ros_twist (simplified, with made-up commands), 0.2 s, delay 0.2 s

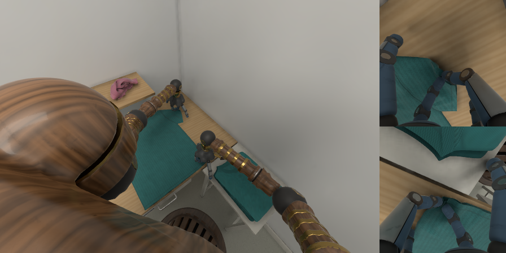R 484 199 794, 1 0 -100, -78 62 -1, 5, tips 0 -14 175, 123 0 173, 0 11 174, -123 0 173. L 746 636 826, 11 14 -98, 99 -7 10, 0, tips 0 10 177, 116 0 177, 0 -7 174, -115 0 177. Base. Head 35 52. Camera 98 47 1699, 50 35 -79, 57 -82 0

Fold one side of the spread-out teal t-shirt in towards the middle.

right_twist: {linear: {x: 0.000, y: 0.000, z: 0.000}, angular: {x: 0.00, y: 0.00, z: 0.00}}
right_gripper: {position: 0.032}
right_thumb: {thumb_x: 0.000, thumb_y: -0.023, thumb_z: 0.004}
right_index: {index_x: 0.042, index_y: 0.000, index_z: -0.029}
right_middle: {middle_x: 0.000, middle_y: 0.027, middle_z: 0.004}
right_ring: {ring_x: -0.043, ring_y: 0.000, ring_z: -0.035}
left_twist: {linear: {x: 0.000, y: 0.000, z: 0.000}, angular: {x: 0.00, y: 0.00, z: 0.00}}
left_gripper: {position: 0.000}
left_thumb: {thumb_x: 0.000, thumb_y: 0.000, thumb_z: 0.000}
left_index: {index_x: 0.000, index_y: 0.000, index_z: 0.000}
left_middle: {middle_x: 0.000, middle_y: 0.000, middle_z: 0.000}
left_ring: {ring_x: 0.000, ring_y: 0.000, ring_z: 0.000}
cmd_vel: {linear: {x: 0.000, y: 0.000}, angular: {z: 0.00}}
head: {pan: 0.00, tilt: 0.00}
